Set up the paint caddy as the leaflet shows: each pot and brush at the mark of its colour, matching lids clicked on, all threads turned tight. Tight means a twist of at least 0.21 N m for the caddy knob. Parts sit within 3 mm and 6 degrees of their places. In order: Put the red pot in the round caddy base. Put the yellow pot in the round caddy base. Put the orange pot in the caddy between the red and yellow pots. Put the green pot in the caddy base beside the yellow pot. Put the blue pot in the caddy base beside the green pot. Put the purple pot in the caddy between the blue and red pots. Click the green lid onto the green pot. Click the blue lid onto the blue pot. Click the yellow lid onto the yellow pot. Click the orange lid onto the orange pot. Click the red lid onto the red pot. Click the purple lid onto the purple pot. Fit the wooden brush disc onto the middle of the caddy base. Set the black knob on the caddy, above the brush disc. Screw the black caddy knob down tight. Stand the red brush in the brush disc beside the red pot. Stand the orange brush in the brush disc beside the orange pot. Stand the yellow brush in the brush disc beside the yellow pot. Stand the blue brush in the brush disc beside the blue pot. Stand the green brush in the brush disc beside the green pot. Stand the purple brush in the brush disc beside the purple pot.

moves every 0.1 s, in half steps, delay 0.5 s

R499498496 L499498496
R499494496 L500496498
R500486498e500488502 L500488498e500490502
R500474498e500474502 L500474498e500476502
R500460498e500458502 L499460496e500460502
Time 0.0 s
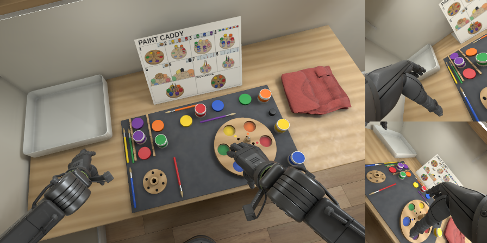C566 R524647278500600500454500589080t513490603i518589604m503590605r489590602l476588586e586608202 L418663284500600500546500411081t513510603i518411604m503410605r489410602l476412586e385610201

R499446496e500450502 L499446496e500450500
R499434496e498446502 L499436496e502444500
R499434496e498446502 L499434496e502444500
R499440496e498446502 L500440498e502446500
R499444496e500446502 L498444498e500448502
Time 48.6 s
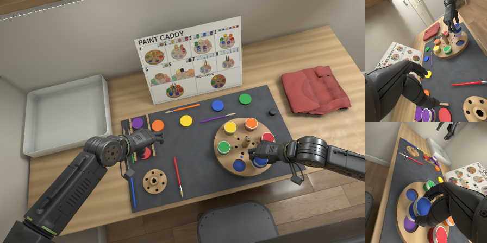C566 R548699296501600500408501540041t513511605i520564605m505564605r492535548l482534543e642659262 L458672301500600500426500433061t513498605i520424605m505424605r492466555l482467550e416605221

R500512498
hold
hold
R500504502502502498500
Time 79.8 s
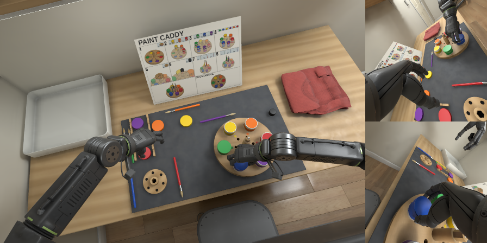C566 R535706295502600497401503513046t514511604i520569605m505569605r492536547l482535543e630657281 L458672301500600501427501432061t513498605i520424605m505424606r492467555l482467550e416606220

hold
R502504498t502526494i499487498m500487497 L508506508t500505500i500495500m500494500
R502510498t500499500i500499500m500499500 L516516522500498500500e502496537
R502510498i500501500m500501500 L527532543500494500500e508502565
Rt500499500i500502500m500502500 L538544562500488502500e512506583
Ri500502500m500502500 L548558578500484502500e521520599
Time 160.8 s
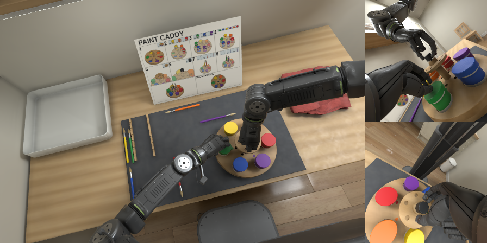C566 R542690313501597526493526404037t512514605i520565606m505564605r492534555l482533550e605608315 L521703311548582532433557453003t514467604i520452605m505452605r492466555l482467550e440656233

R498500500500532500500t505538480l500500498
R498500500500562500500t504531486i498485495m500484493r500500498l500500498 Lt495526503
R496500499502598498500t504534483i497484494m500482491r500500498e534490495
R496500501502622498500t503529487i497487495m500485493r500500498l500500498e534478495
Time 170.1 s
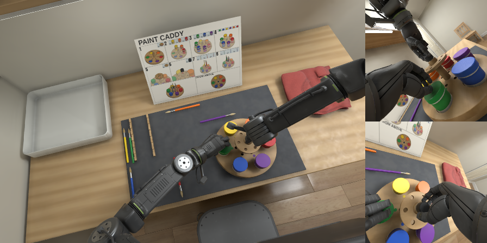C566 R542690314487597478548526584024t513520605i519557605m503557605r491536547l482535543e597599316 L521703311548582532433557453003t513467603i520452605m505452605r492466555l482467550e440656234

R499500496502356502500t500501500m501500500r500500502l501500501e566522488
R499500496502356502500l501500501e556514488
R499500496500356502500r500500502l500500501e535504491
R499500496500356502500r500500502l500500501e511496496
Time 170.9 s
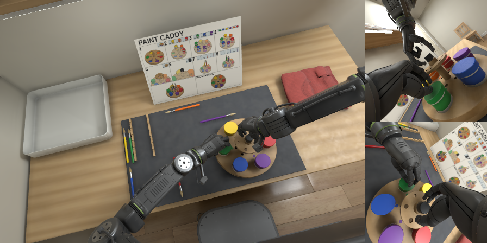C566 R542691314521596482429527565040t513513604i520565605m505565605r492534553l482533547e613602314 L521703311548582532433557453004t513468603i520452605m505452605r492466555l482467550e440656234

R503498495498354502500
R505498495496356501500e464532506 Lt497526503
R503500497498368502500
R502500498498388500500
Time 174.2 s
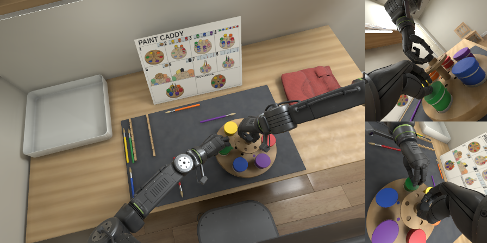C566 R542691314520596482428527564020t515523604i520555605m504556605r492535548l482534543e618610312 L521703311548582532433557453004t513468603i520452605m505452605r492466555l482467550e439656234

R504498499500574498500e432452503 Lt498523504
R502500500498538498500t503532486i498486495r499501499 Lt498523503
R502500500498514498500 Lt498524503
hold
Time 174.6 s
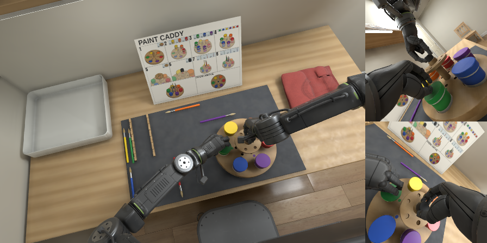C566 R542691314499596473502527596020t515523604i520554605m505557605r492536547l482535543e609609315 L521703311547582532433557453004t513468603i520452605m505452605r492466555l482467550e439656234

Lt497525503
hold
Rt502517495i498493498m499491497
R500500500498498502500t501500500i500500501m500499500
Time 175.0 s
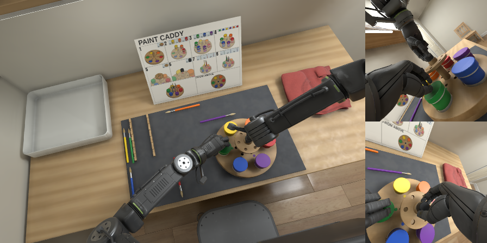C566 R542691314487597478548526584020t514523604i521554605m505557605r492536547l482535543e597599316 L521703311548582532433557453003t513467604i520452605m505452605r492466555l482467550e439656234

Rt500499500i500501500m500501500 Lt497526502
R500500500500496500500t500499500i500501500m500502500
R500500500500480500500t500499500i500502500m500503500
R498500500500452500500t500498500i500503500m500503500 Lt497526503
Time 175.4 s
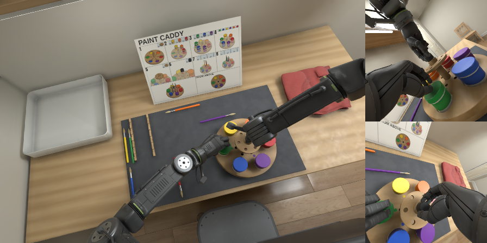C566 R542691314487597478550526583020t513523604i521554605m506557605r491536547l482535543e596599316 L521703311548582532433557453003t513467604i520452605m505452605r492466555l482467550e440656234

R498500500500418500500t500492499i500508499m500508500r500499503l500500502
R496500499500388500500i499508500l500499503e552506497
R497500497500368500500t500495500i499506500m500503500r500498506l501498505e575526494
R497500497500358502500t500499500r500500503l500499503e584534490 Lt497525503
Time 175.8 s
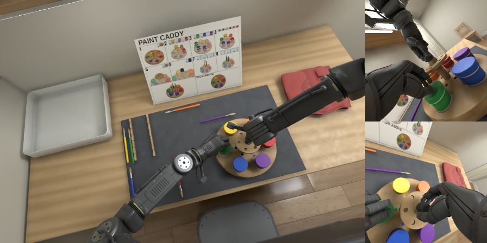C566 R542691314487597477548526584025t513520605i521556606m506558605r491536547l482535543e596599316 L521703311548582532433557453004t513468603i520452605m505452605r492466555l482467550e440656234

R498500498500356502500r500501503l500500503e570518489 Lt497524504
R499500496500356502500r500500502l500500502e552506489
R497500495500356502500r500500502e541506491 Lt497523503
R497498495500356502500e526504493 Lt497523503
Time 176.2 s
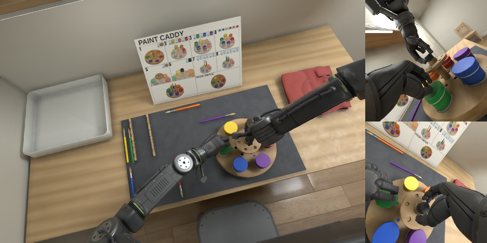C566 R541691314500596474502526596039t513513604i521564605m506566605r491535550l482534545e600598316 L521703311548582532433558453004t513468603i520452605m505452605r492466555l482467550e440656234

R499498496499356504500r500499501l501500501
R501498496499356504500r500499501 Lt497524503
R500498498499356504500
R500498498500356502500
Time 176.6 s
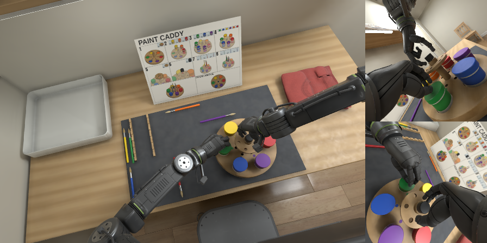C566 R542691314521596482429528565040t513513604i520565605m506565605r491535554l482533549e612601314 L521703311547582532433557453004t513468604i520452605m505452605r492466555l482467550e440656234

R501498496498354502500
R503500495498354502500e470536506
R503500495498362502500
R503500497498376502500
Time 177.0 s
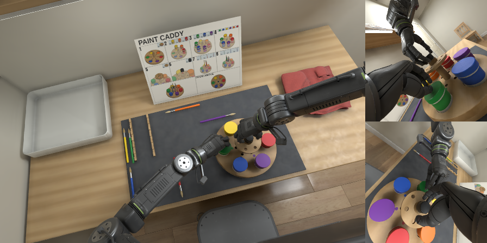C566 R542691313527596504405528489040t513513604i520565605m506565605r491534555l482533550e613600314 L521703311547582532433557453003t513467603i520452605m505452605r492466555l482467550e440656234

R502498498498406500500e464510504
R502500498498446500500
hold
R502500498500494500500
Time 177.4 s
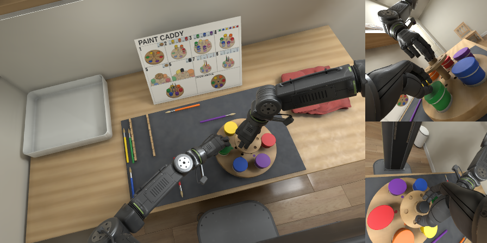C566 R542691314515596523446527420040t513513604i520565605m506565605r491534555l482533550e610605315 L521703311547582532433557453003t513467603i520452605m505452605r492466555l482467550e440656234

hold
hold
Rt500503500i500497500m500497500 Lt497524503
R500500500500502500500t500509500i500492500m500491500
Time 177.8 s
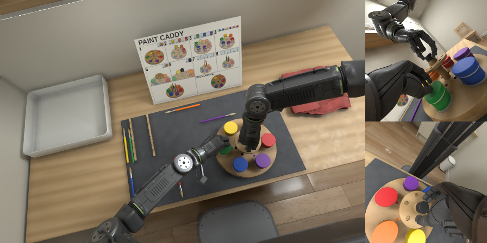C566 R542691313502597526491526404040t513513604i520565605m506565605r491534555l482533550e605607315 L521703311548582532433557453003t513467603i520452605m505452605r492466555l482467550e440656234

R500500500500504500500t500512500i500488500m500488500
Rt500511500i500492500m500492500
R502500500500504500500t500498500i500494500m500499500
R502500500500508500500t501515495i499492497m499492496r500500499l500500499
R500500500500532500500t503532487i497484494m499484492r500500497l500500498
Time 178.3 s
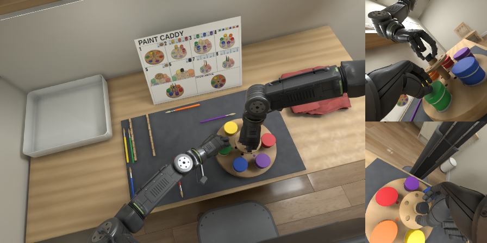C566 R542691313501597526493526404038t513513604i520565605m506565605r491534555l482533550e604607315 L521703311547582532433557453003t513467603i520452605m505452605r492466555l482467550e440656234

R498500502500564500500t506543477i496478490m499478488e519492498
R498500502500598498500l501500498
R495500503502622498500t507542477i498477491m500477489r500500498l501500498
R495500505502636500500i501476490m503479490r500500498e536472496
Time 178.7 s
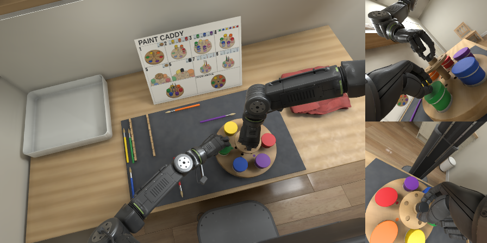C566 R542691313502597526491526404024t513519605i521556606m506557606r491534555l482533550e604607315 L521703311547582532433557453003t513467603i520452605m505452605r492466555l482467550e440656234

R497500503500642500500t504541477r500500498l500500498e530470494
R501500504500644500500t503540479i496479491m500480490r500500498l500500498e528478494
R502500502500644500500t503537482i496481493m500482492r500500498
R502502502500644500500t504534484i498483493m499482492r500501498l500501498
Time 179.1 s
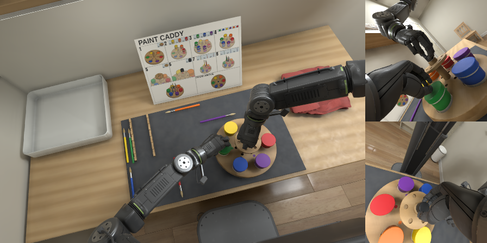C566 R542691313510597524461526411020t513522604i516556605m501554604r491534552l482533548e607607315 L521703311547582532433557453003t513467603i520452605m505452605r492466555l482467550e440656234

R502500502500644500500t506533486i500483494m498483493
R503500503500646500500t508531487i498485495m498484493r500501499
R503500505502646498500t509529488i498486495r500501499l500501499
R503500503502646498500t509528489m500484493e481542502
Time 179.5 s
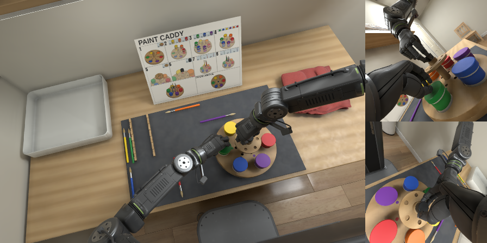C566 R542691314525596509409527468020t512522604i520554605m505555605r492534550l482533545e613602314 L521703311548582532433558453003t513467603i520452605m505452605r492466555l482467550e440656234

R503500503502646498500t508527489r500501499e457516511 Lt497523503
R504500501500646498500t508528489e424476520
R502500498500642498500e403444523
R502500498501630496500t509529488e396430518
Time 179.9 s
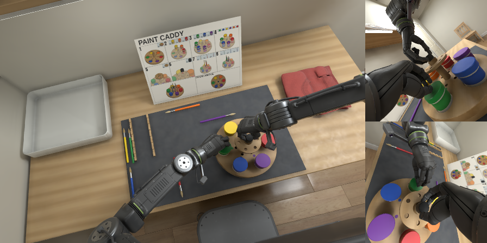C566 R542691314523596486416527547020t508522604i520554605m504556605r492535548l482534543e618607313 L521703311547582532433557453003t513467603i520452605m505452605r492466555l482467550e439656234

R502500498501612496500e406434510
R500500498501574496500e434456504 Lt497522504
R500498500498538498500t509530487i496484494m500484493
Rt509531487
